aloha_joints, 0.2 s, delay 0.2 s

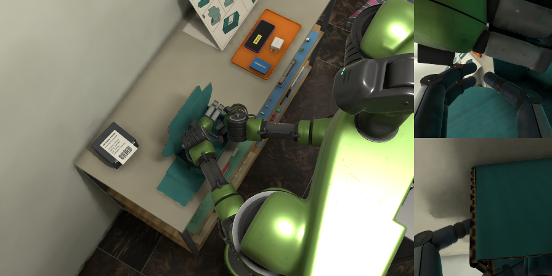R joints -22 -13 90 -48 -75 -46, 446 -183 807, 47 2 -88, 0 100 2, 3, tips 0 -9 125, 12 11 128, -12 11 129. L joints -33 7 75 17 -55 -67, 472 -181 887, 11 -92 -39, 26 40 -88, 9, tips 0 9 142, 12 -17 146, -12 -17 147. Torso joints 749. Base. Camera 83 360 2325, 23 -28 -93, -84 -54 -5
[-0.574, 0.121, 1.301, 0.290, -0.960, -1.177, 0.07, 0.000, 0.009, 0.142, 0.012, -0.017, 0.146, -0.012, -0.017, 0.147, -0.377, -0.220, 1.572, -0.831, -1.313, -0.804, 0.03, 0.000, -0.009, 0.125, 0.012, 0.011, 0.128, -0.012, 0.011, 0.129, 0.749, 0.000, 0.000, 0.000]

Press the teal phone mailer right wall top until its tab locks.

[-0.577, 0.134, 1.242, 0.298, -0.922, -1.190, 0.24, 0.000, 0.031, 0.148, 0.012, -0.018, 0.147, -0.012, -0.017, 0.147, -0.382, -0.213, 1.551, -0.837, -1.313, -0.793, 0.00, 0.000, 0.004, 0.117, 0.012, 0.001, 0.123, -0.012, -0.001, 0.122, 0.747, 0.000, 0.000, 0.000]
